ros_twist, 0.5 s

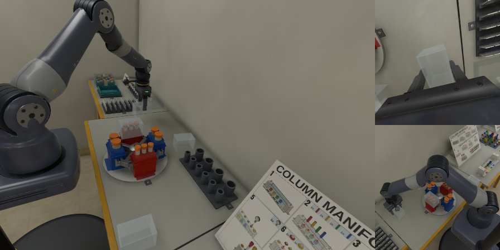R 513 325 905, 0 0 -100, -4 100 0, 59. Base. Camera 195 -583 1363, 50 70 -50, 85 -50 15

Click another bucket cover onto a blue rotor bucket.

twist: {linear: {x: -0.008, y: -0.048, z: 0.069}, angular: {x: 0.00, y: 0.00, z: 0.43}}
gripper: {position: 0.050}
cmd_vel: {linear: {x: 0.000, y: 0.000}, angular: {z: 0.000}}
